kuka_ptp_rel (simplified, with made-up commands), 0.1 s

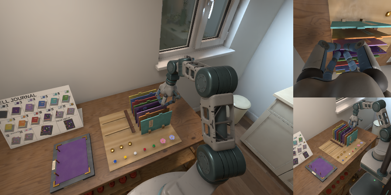R joints 72 -62 30 87 -18 60 -43, 551 -171 181, 4 14 -99, 66 74 14, 19, tips 0 -19 158, 19 0 157, 0 19 157, -19 0 157. Torso joints 578. Base. Camera 18 135 795, 69 -24 -69, -33 -94 0

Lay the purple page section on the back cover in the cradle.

PTP_REL {A1 -0.03, A2 0.21, A3 0.07, A4 -0.13, A5 -0.06, A6 0.08, A7 -0.12}
GRIP(19.3)
